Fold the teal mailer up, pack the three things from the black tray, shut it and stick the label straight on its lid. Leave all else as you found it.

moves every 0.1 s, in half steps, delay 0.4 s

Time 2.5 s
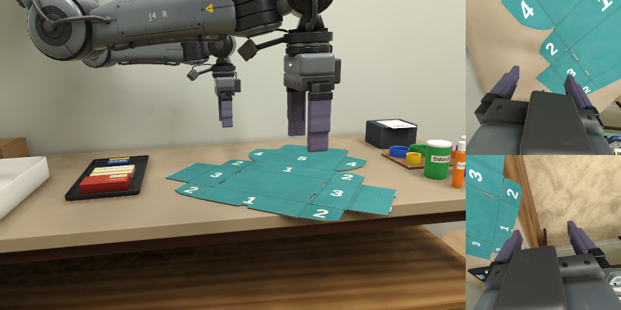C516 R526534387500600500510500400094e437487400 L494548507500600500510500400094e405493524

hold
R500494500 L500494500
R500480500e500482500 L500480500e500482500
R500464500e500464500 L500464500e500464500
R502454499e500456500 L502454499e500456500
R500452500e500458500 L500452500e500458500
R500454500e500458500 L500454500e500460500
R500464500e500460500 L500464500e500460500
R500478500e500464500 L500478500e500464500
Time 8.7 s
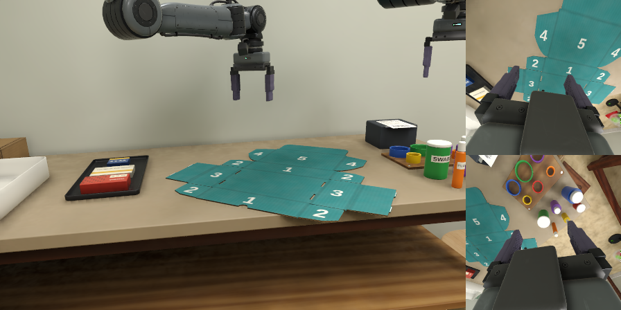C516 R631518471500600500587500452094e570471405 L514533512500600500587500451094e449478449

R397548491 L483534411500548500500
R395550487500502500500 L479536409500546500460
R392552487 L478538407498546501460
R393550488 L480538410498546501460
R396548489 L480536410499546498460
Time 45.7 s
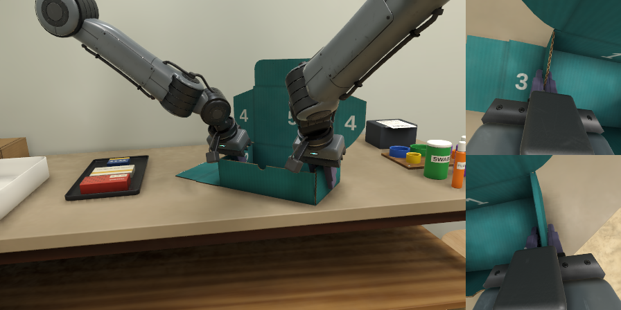C516 R549572441528586543583501444019e557473350 L503575478529586542583500444007e416475450

hold
hold
R501504493500500500500
hold
hold
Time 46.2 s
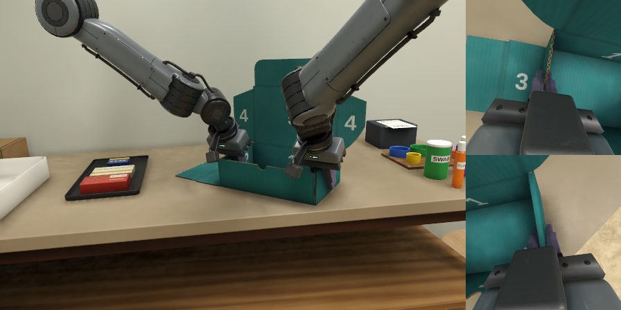C516 R550572441530584544583500444014e556473350 L503575478529586542583500444007e416475450

hold
hold
R499502494
hold
R498506492
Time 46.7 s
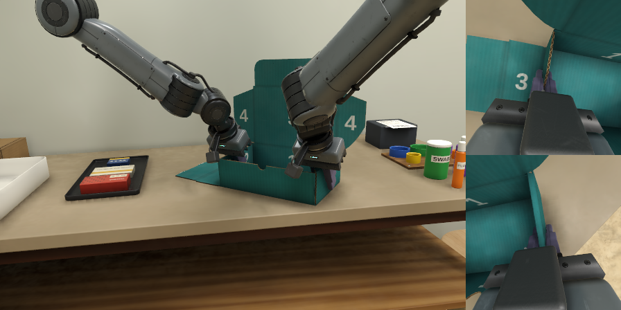C516 R550572441530584544583500444013e557473350 L503575478529586542583500444007e416475450

R497510490
R497512490
R497516490
R497522490
R497526490
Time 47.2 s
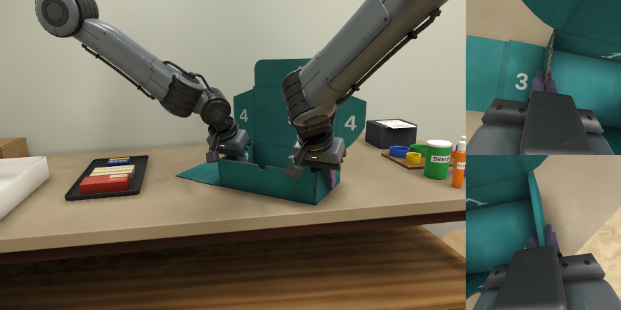C516 R550572440530584544583500444013e556473350 L503575478529586542583500444007e416475450

R497528490
R497530490
R497530490
R496530493
R498530492
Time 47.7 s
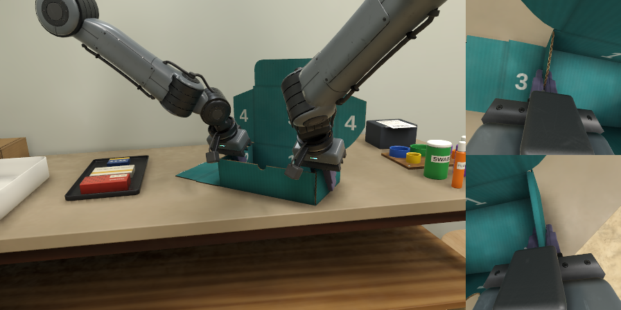C516 R550573440530585544583500444013e556473350 L504575478529586542583500444007e416475450

R498528492
hold
hold
R498522492 L493512495502500499511
R498518492 L494502497502500499520
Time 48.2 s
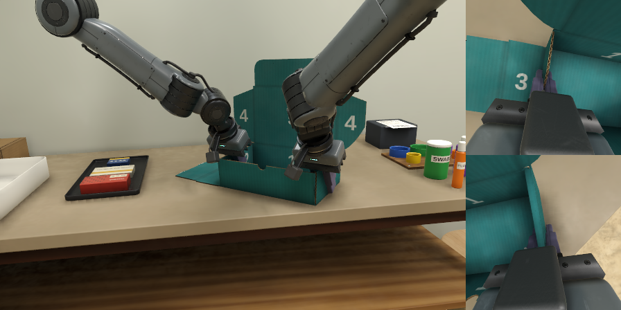C516 R550574440529586542582500443014e556474351 L504575478529586542583499444007e416475450

L494500497
hold
hold
L497494499498500501500
L498456497494500506500
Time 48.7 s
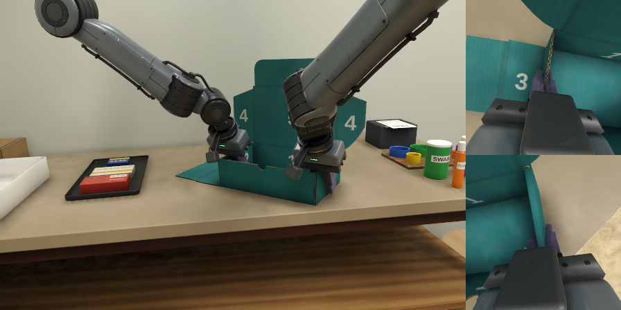C516 R550574440528586542582500443013e556474350 L503575478529586542583500444007e416475450

L495418498490500508474e459482521
L478410505487500510500e446476526
L456426515485500510500
L431466529485500510500
L413504541485500510500
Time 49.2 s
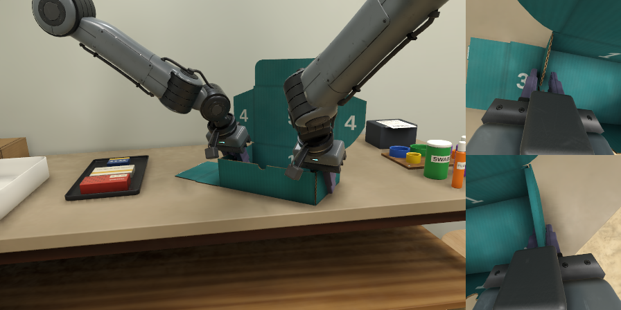C516 R550574440528586542583501444013e556474351 L503573478529586542583500444027e413474450

L407526547485500510500
L410536548487500510500
L413548546486500508500
L422556541484500509500
L440564531487500510500e517506518
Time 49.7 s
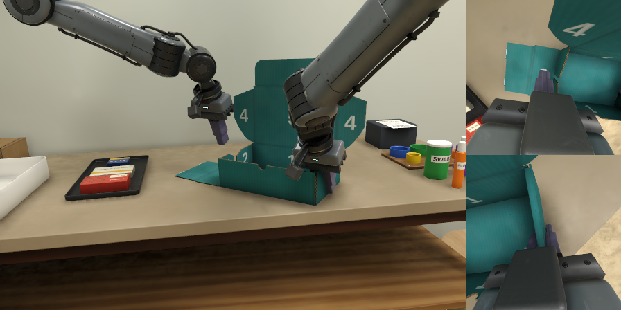C516 R550574440528586542583500444013e556474351 L489556484520594529583500444000e397467453

L458564519490500508500
L478550505493500504500
L496532497
L509516491
L513506486
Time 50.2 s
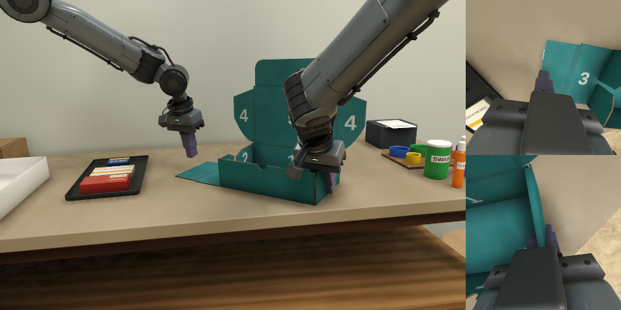C516 R550574440528586542583500444013e556474351 L468570496512598517583500444000e395465453

R499516494 L515504485
hold
hold
L509498488
L509492488
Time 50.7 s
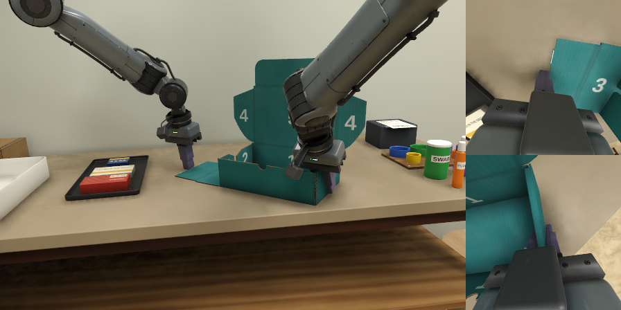C516 R550574440528586542583500444013e556473351 L466577497509599514583500444000e400468454

L509484488
L509478488
L513472486
L514466483499502498500
L519462480
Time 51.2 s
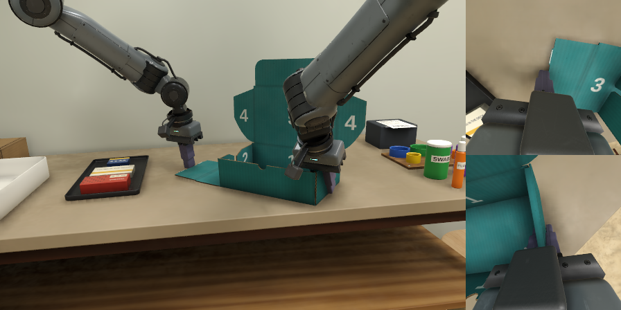C516 R550574440528586542583500444013e556474351 L467576497509599515583501444000e400468454

L524462477
L530466472
L535472469
L537482468
L539496467
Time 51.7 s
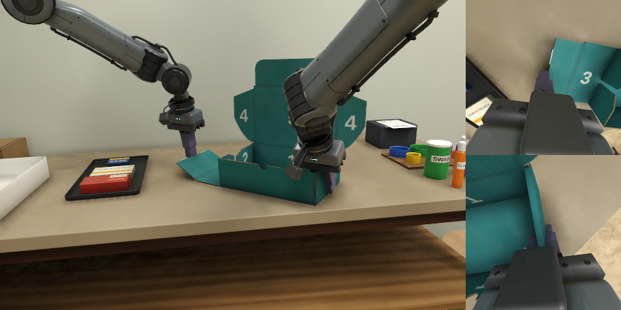C516 R550574440528586542583500444013e556474351 L469567495509599515583501444000e396466453

L539514467
L531522474
L526508477
L524490477
L526478477
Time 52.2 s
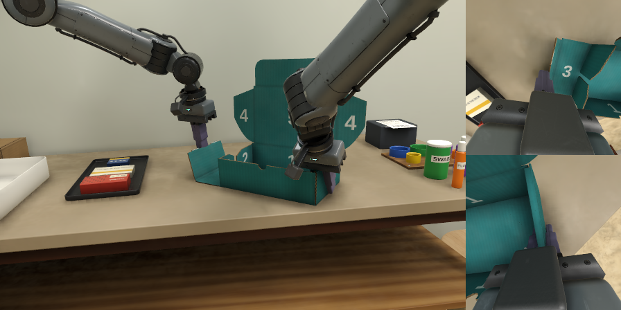C516 R550574440528586542583500444013e556474351 L478561489509599514583500444000e398468451

L526472477500500500540e508504498
L529472475500500500540e511504499
L533476473499500498540e514508497
L535480472499500498540e519510497
L532486475498500501540e520508498
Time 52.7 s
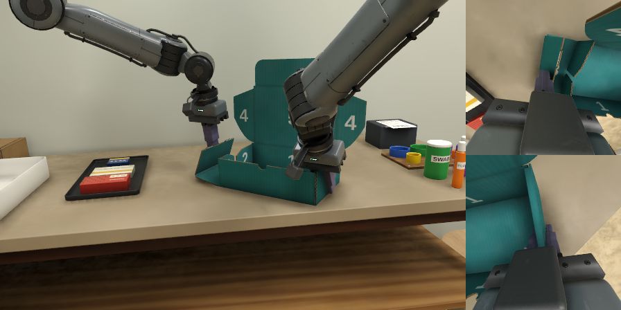C516 R550574440528586542583500444013e556474351 L485561484509599514583500444000e402470450

L518494483498500501540e513504499
L505500493500500500539e502502499
Le499500498
hold
hold
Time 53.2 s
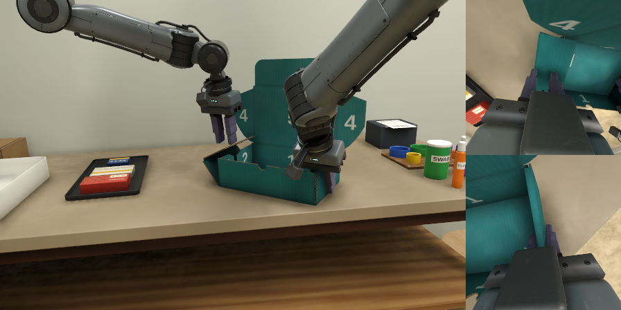C516 R550574440528586542583500444013e556474351 L495554478509599514582500443035e406472449

L500502496
L515508485
L529514475
L527518478
L514522488500500500497
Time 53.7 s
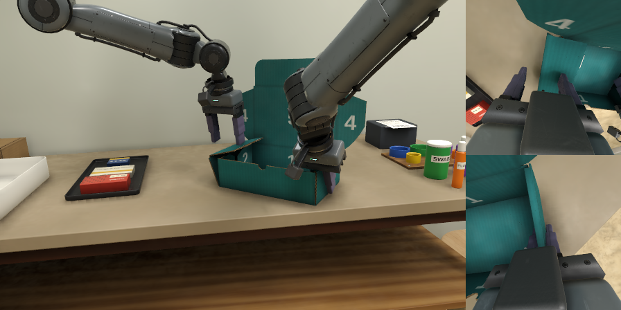C516 R550574440528586542583500444013e556473351 L495554477510599514583500444066e407472449

L503526494
L500528496500500500488
L500530496
L502530495498500501486
L500530496
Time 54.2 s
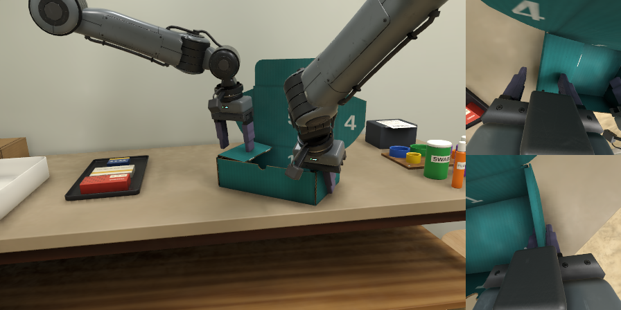C516 R550574440528586542583500444013e556473351 L501559473510598514583500444066e411473451

L499528498501500502488
L496526500
L492522502502500499492
L492518502511500491493
L493516499524500485497e481486540
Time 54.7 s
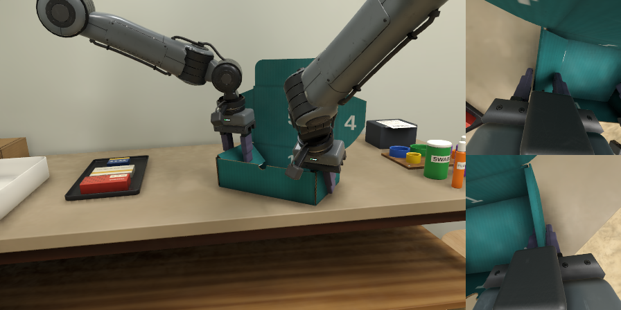C516 R550574440528586542583500444013e556473351 L502566472510599513583499444037e415474452

L489516497527500483500
L489514497527500483494
L488512500528500484500
L488510502526500485500
L491508500516500491490
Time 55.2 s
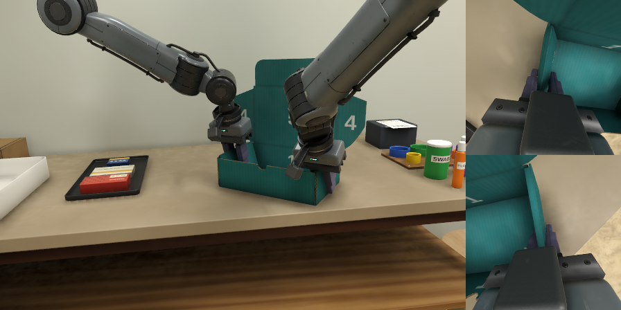C516 R550574440528586542583500444013e556473351 L502571473518595525583499444025e414473457

R499516494506502494500 L491504500506500499500
hold
hold
L495504498501500502494
hold
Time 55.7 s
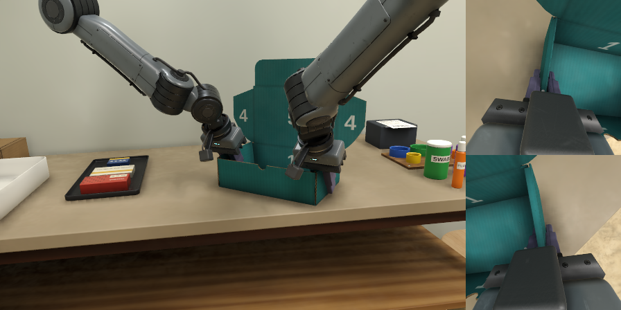C516 R550574440528586542583500444013e556473351 L500572474530585543583499444016e413472459

hold
hold
hold
hold
hold
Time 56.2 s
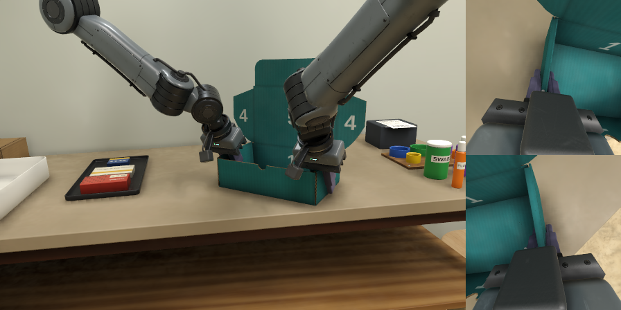C516 R550574440528586542583500444013e556473351 L500572474530585543583499444014e414472458

hold
hold
L495504496
L494506494500498500492
hold
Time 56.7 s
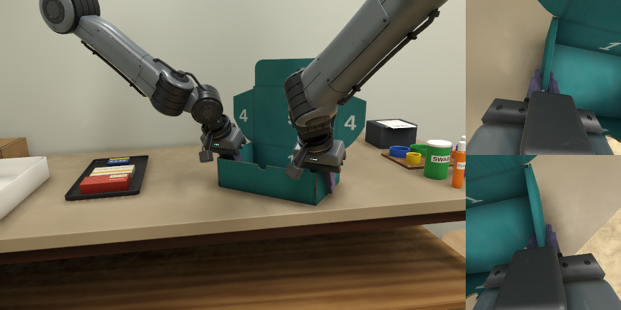C516 R550574440528586542583500444013e556473351 L500572474530585544583500444014e414473458

hold
hold
hold
hold
hold
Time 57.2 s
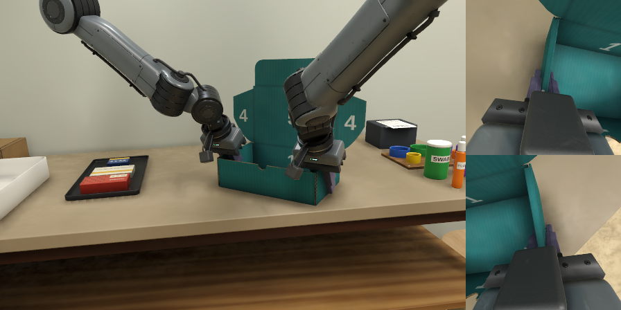C516 R550574440528587542583500444013e556473351 L500572474530585544583499445013e414473458

hold
L496508493498500501505
L496510493
L496512493
L496516493
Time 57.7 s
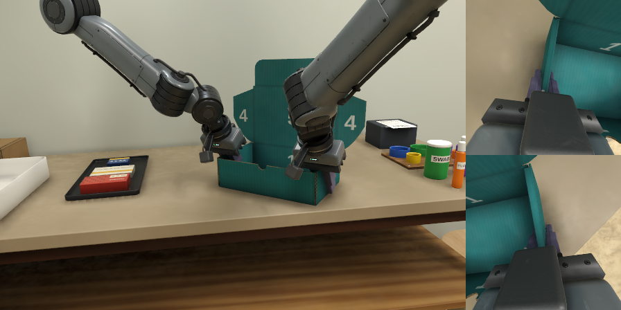C516 R550574440528586542583500444013e556473351 L500572474529585544583500445013e414473458

L496520493
L496526493500500500505
L496528493
L496530493500502500505
L496530493
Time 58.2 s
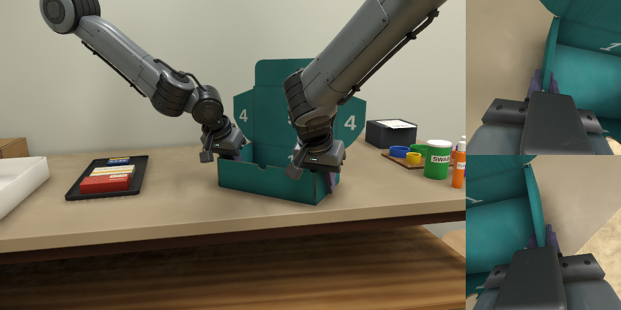C516 R550574440528586542583500444013e556473351 L500573474529585544583500445013e414473458

L497530495
L497528495
hold
hold
hold
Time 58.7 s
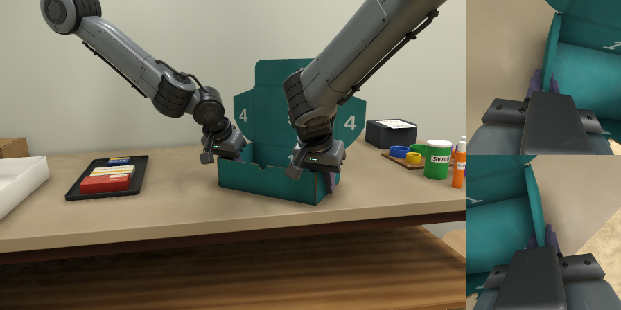C516 R550574440528586542583500444013e556473351 L500574474528586543584500445014e415473457

hold
R501504493507502496510 L497514495503502498510e508502502
R501494493507502496516 L497504495503502498517e501500506
R500492496 L497502495
hold
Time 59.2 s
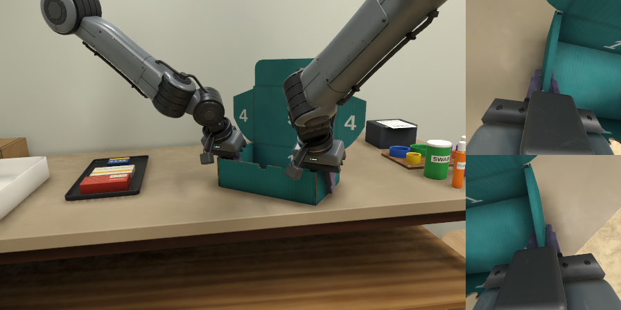C516 R550574440528586542583500444013e556473351 L500574474528586542584500445014e415473457

L497504499
R499494498502500499500 L498498497
R495462491493498504500 L491462489495500503500
R490426483484498509520 L485424481484500509540
R495410482481496511500e538476465 L471408484480504513540
